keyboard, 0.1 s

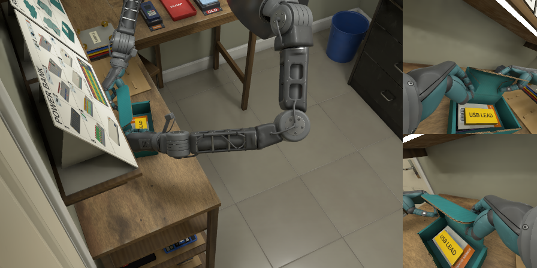R -283 1198 1031, 36 76 -54, -82 -1 -57, 7, tips 15 37 122, 24 62 125, 6 56 122, -10 42 57. L -222 1194 915, -28 58 77, 94 1 33, 0, tips 16 -44 121, 20 -55 123, 4 -57 123, -13 -58 122. Base. Camera 2110, 0 80 60, 100 0 0

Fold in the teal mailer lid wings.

R> w1 x7 thumb -1 -4 1 index 1 4 1 L> d2 f1 s1 z20 thumb 0 7 0 index 1 -5 0 middle 0 -4 0 ring 0 -4 0
